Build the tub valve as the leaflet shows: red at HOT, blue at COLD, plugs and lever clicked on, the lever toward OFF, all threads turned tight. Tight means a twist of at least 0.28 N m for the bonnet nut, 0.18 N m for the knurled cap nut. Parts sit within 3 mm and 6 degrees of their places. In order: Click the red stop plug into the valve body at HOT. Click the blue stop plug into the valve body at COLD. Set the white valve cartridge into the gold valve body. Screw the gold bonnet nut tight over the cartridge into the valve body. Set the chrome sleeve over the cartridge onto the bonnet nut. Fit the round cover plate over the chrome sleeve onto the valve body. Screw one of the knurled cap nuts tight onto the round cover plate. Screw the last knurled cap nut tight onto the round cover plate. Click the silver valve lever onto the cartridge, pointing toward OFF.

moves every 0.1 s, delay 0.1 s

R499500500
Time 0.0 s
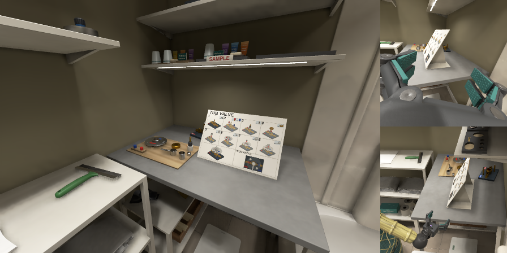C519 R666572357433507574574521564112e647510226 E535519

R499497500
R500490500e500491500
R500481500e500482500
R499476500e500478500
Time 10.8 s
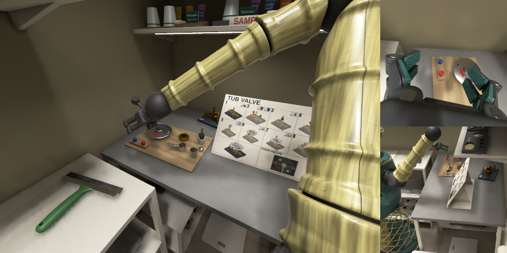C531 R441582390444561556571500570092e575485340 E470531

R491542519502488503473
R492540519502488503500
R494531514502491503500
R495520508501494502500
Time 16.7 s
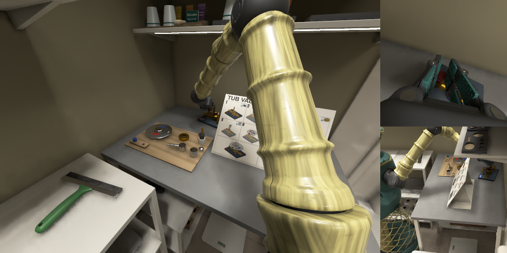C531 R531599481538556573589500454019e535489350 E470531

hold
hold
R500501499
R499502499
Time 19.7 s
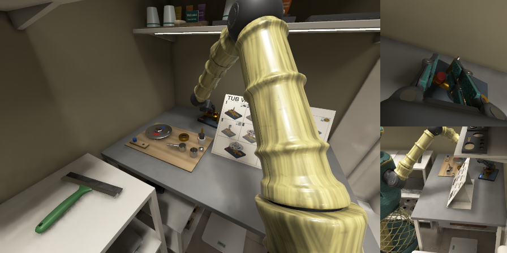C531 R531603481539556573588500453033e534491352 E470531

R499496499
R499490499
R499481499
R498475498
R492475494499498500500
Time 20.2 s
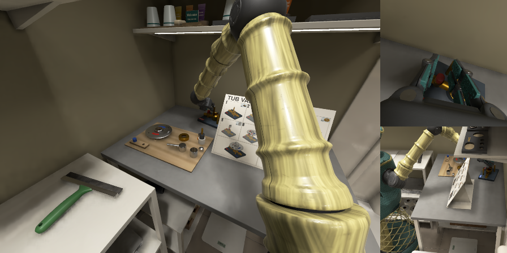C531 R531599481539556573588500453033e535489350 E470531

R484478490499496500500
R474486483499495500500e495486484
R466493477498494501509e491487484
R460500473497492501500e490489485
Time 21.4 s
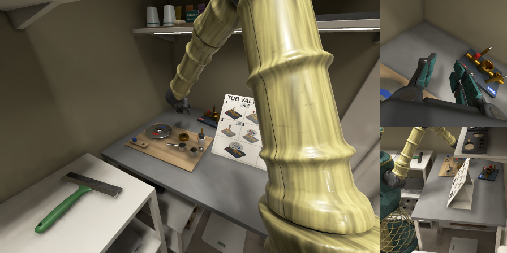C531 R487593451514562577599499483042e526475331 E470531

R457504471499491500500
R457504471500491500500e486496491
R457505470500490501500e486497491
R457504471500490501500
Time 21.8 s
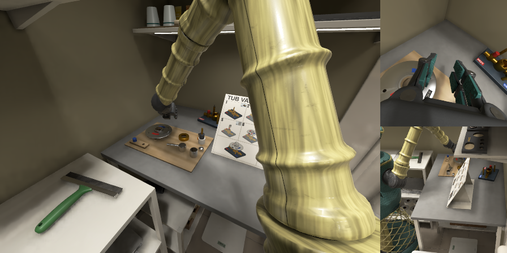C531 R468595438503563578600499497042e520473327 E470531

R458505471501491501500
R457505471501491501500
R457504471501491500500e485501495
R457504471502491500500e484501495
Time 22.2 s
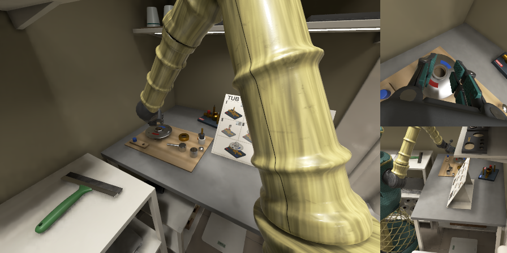C531 R449597425491562578599500511042e514473325 E470531

R457505471502490501500e485503497
R462507475502491501500
R468509478502493500500
R476512484501495500500
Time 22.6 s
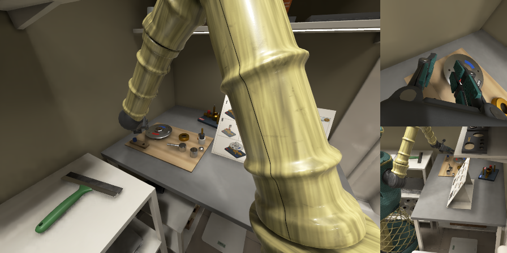C531 R430599413481559578597500524042e507474323 E470531

R484513490501497501500
R493511495501498501500
R499509498
R500504500
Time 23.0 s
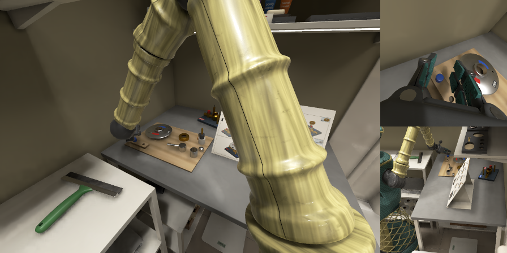C531 R423605407476558578596500529042e503478326 E470531

hold
hold
hold
R500503500
R500506501
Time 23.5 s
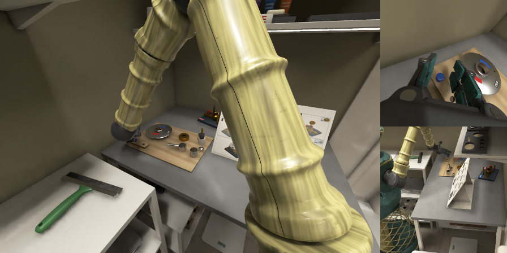C531 R423606407476558578596500529042e503478327 E470531

R499510502e495505504
R499512503499500500500
R499510502
R500506502
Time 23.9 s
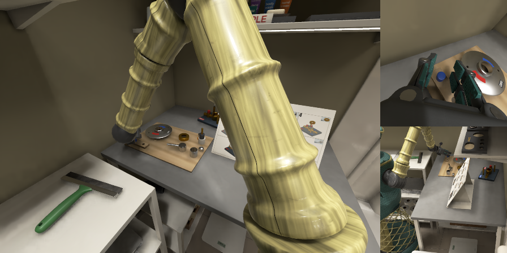C531 R423610408476558578596500530042e501481329 E470531

R501503501
R500501500
hold
R500500500500500500460
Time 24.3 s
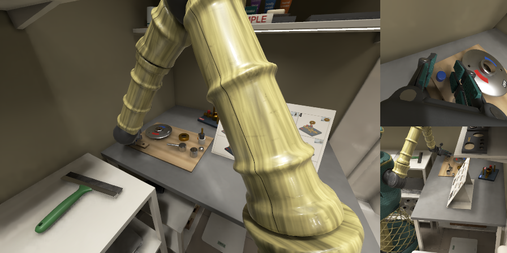C531 R423611409476558578596500530042e501482331 E470531

R500500500500500500460
R500500500500500500463
hold
hold
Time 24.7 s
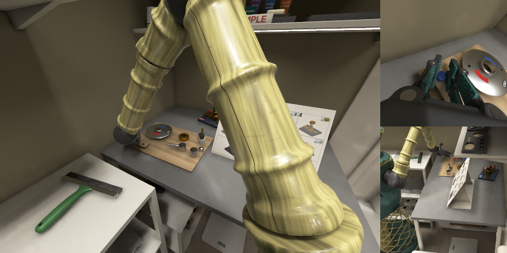C531 R423611409476558578596500530019e501482331 E470531

hold
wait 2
R500495499
R500489500
R501480500
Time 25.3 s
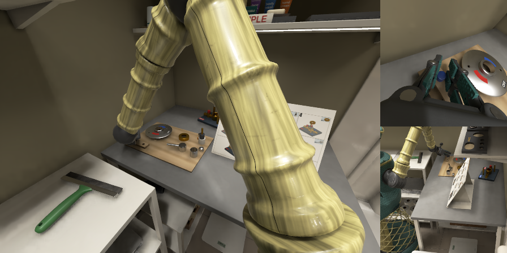C531 R423610409476558578596500530019e501481330 E470531

R503473501500501500500e505484480
R511471504499503500500
R521474508497505500500
R533481514495508500500
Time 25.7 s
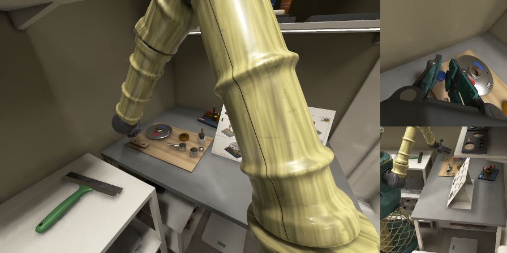C531 R426599410478559578596500527019e505475324 E470531

R543486518495511500500e514488487
R547490518495513500500
R549492519495514499500
R551492520495514499500
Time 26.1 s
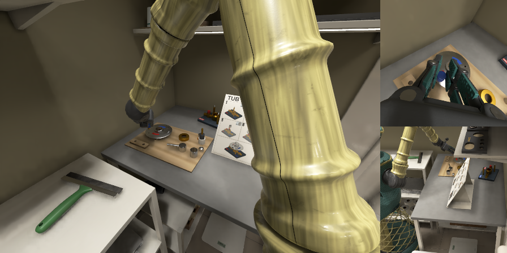C531 R445593418491565575599502510019e512470319 E470531

R551493521495514499500
R551492520496515499500
R551492520498515499500e520499505
R550493520498514499500e518500505
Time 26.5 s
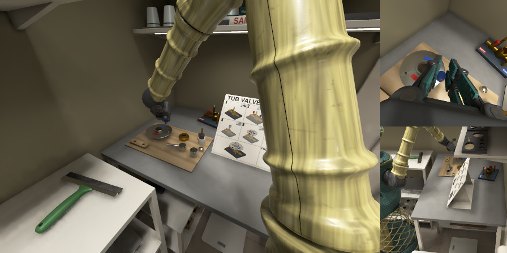C531 R468590427507570571599502489019e523469320 E470531

R551493520498515499500
R551492520499515498500
R551492520500515498500
R550491520501515498500
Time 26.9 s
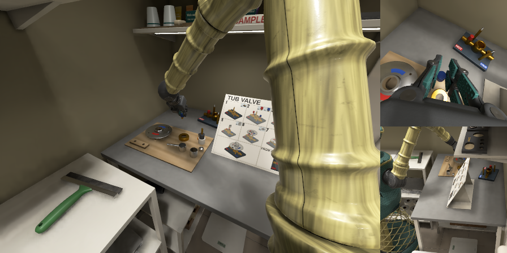C531 R490587436523572566594500467019e531469323 E470531

R550492520502514497500
R550492520502514497500
R551492520502514497500
R551491520503514497500e501505507
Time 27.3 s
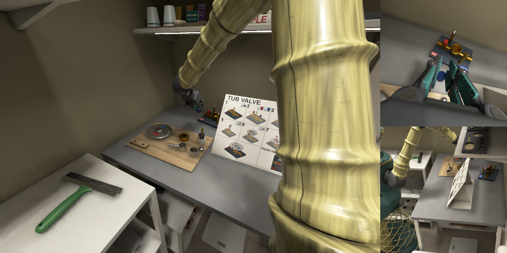C531 R513583445539570560585498447019e537470326 E470531

R550491520504514497500
R550491520505514496500
R550492520505514496500
R546495519505512496500
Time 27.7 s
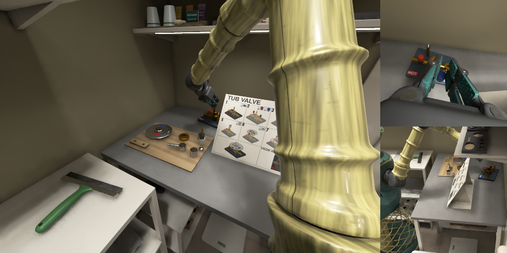C531 R536579454554564554572498431019e539473330 E470531

R540500516505510496500
R529508512504508497500
R519516508503505498500
R509525504502502498500
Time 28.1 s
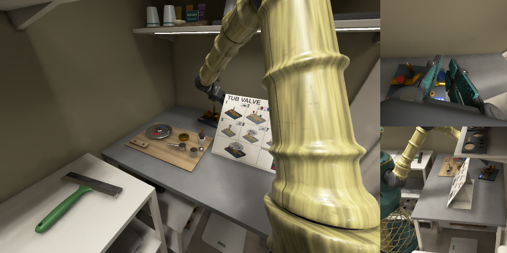C531 R551581460564559549561500421019e538477336 E470531

R503530501501501499500
R499529499e488511513
R499524499e490509510
R499516499e494506507
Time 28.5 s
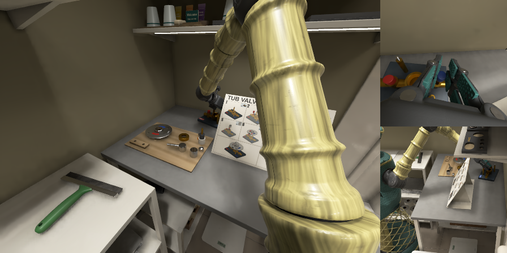C531 R553594461565558549560500420019e534482342 E470531

R500510499
R500504500
hold
hold
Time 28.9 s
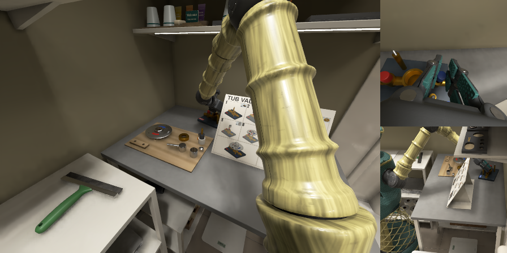C531 R553598461565558549560500420019e532485345 E470531

hold
hold
hold
R499499499
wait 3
R500500500
R499502500
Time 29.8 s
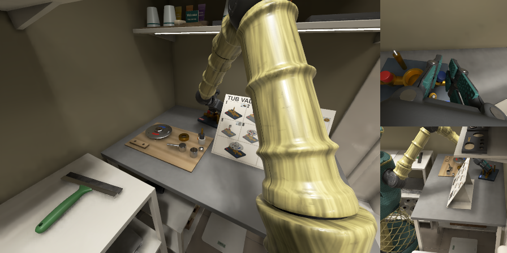C531 R553598461565558549560500420019e532484345 E470531

R499504500501499500500
R499506500501499499500
R500508500
R500510500
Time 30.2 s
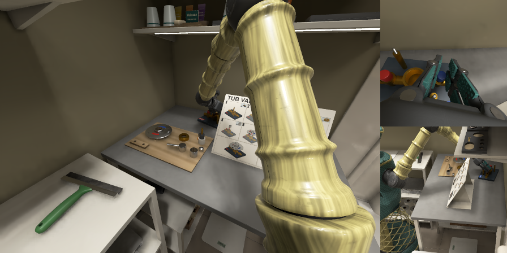C531 R553600461565557550561500421019e531485345 E470531

R500510499
R500509499
R500509500
R501513500
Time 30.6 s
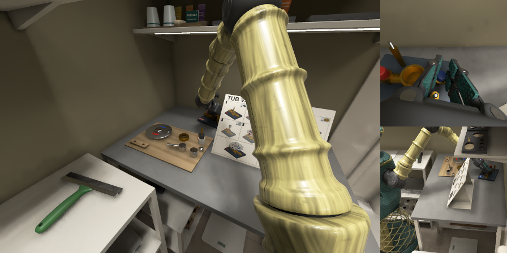C531 R553603461565557550561500421019e529487347 E470531

R501514500
R501515500
R501513500
R501510500
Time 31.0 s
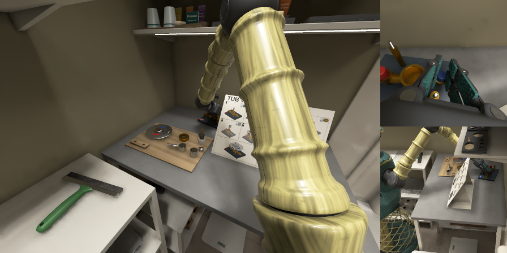C531 R553604462566556551561501421019e529488349 E470531

R501506500
R500502500
R500499499
R499497499
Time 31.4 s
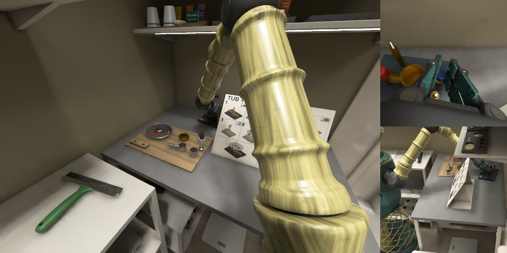C531 R553603461566556550561500421019e529487347 E470531

R499496499
hold
hold
R499496499500500500513
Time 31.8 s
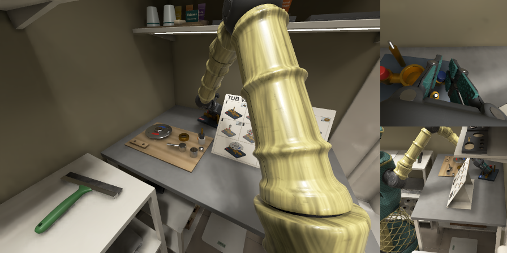C531 R553603461565557550561500421019e530487347 E470531

hold
hold
hold
R500499500
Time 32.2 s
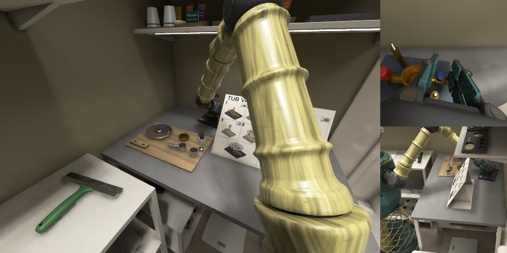C531 R553602461565557550561500421032e530486347 E470531

R500493500
R499484499499500500500
R498476499
R493474498496498500500
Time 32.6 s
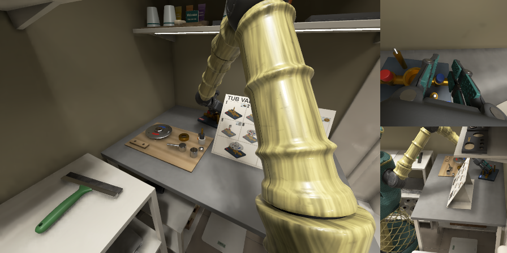C531 R553598461565557550561500421032e531485345 E470531

R485475496491494500500
R475481493486490499500
R466489491480486499500
R461497488477483499520
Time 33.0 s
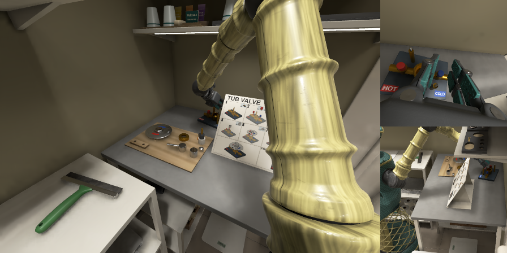C531 R544588459560565547569487429032e538480340 E470531

R460500485476480500500
R461501482475478501500
R464501479476477502500
R469502476477476503500
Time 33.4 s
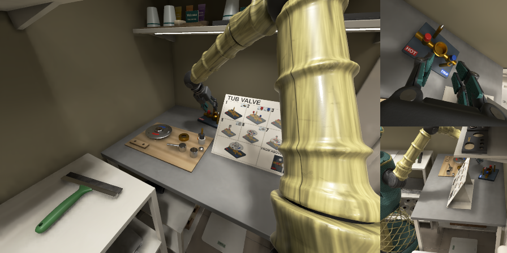C531 R527588452547580537586466463052e550481341 E470531

R474502473478475504500
R478502469479474505500
R483501466481474506500
R488501462482473507500e545512498
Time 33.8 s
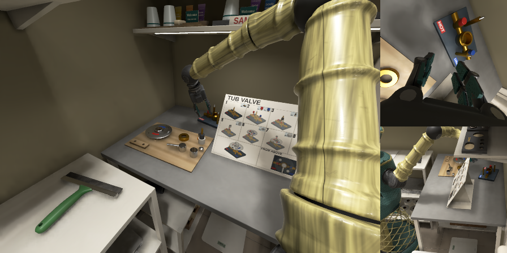C531 R516588439531592524594466510052e566484342 E470531

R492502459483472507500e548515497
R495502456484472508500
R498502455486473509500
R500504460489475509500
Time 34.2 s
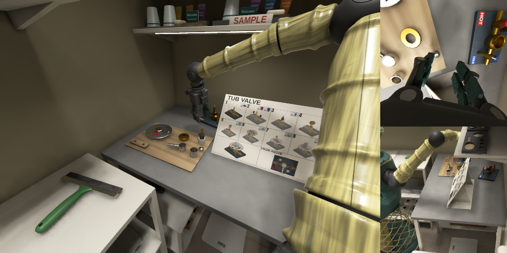C531 R513589421513599511583484554052e587490340 E470531

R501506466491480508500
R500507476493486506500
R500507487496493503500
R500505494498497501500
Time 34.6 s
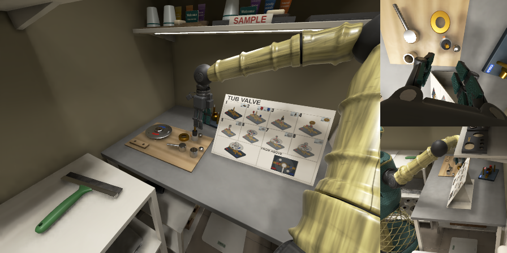C531 R513591408501600501566499576052e605500339 E470531

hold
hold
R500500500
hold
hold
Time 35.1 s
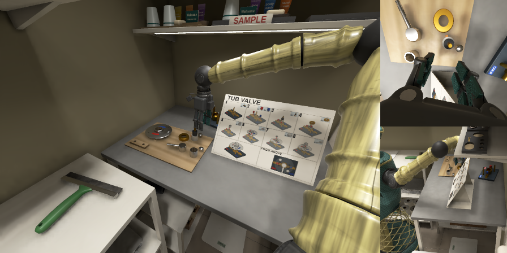C531 R513592408500600500564500576052e606501339 E470531

R497500502
R494500505
R489500508500501500500
R485501511
R484503513
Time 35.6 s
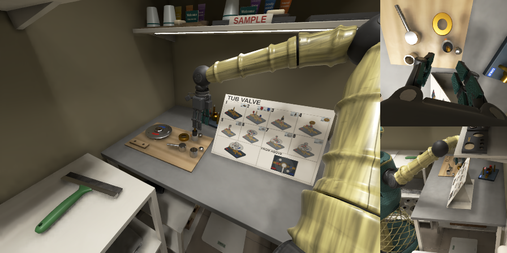C531 R510592410500600500565500576052e603501341 E470531

R485506513500501500500
R489510509
R494512505
R497514501
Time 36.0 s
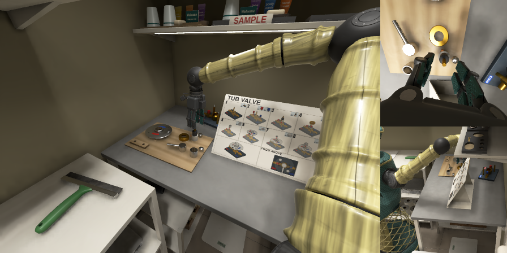C531 R504595415500600500566500575052e596501346 E470531

R499516500
R500517500
R500516500
R500514499
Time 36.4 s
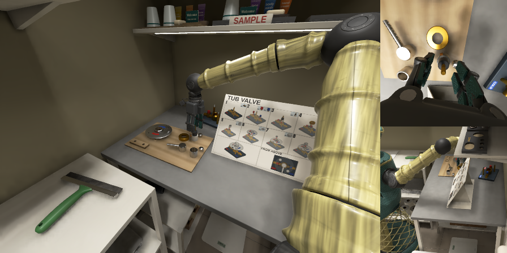C531 R504602416500600500566500575052e595503349 E470531

R500511499
R500508499
R500505500
hold
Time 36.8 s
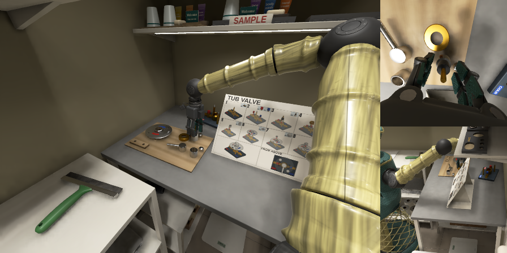C531 R504607416500600500566500575052e594505350 E470531

hold
R499499499501500500460
R499499499500500500460
R499500499500500500460
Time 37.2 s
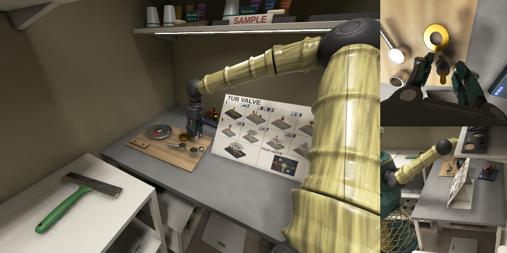C531 R504608416500600500566500575052e594505350 E470531

R500500500500500500464
hold
hold
hold
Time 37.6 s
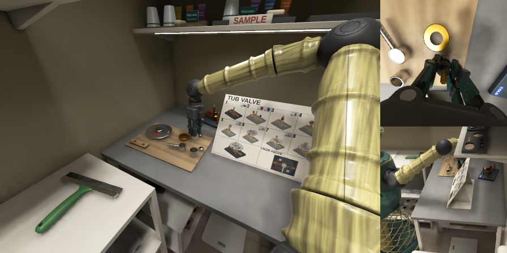C531 R504608416500600500566500575025e594505350 E470531

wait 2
R500496500
R500491501500499500500e500495496
R504484506500496500500
R508480513500493500500
R515479523500489500500
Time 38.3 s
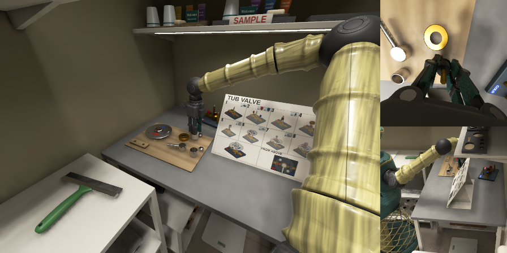C531 R505604417500600500564500577025e595504349 E470531

R521480531500484500500
R525482537500480500500
R528485541501478499500
R529486543501478499500
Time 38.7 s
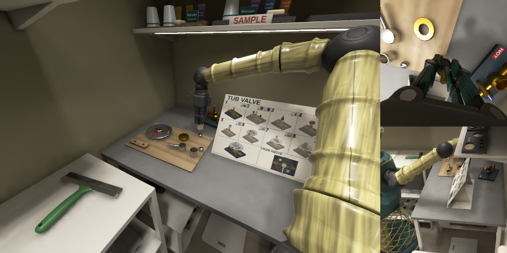C531 R513595430499600500544501590025e599509351 E470531

R528485542500478500500
R528485542500477500500
R528486542501477499500
R527486541501478499500
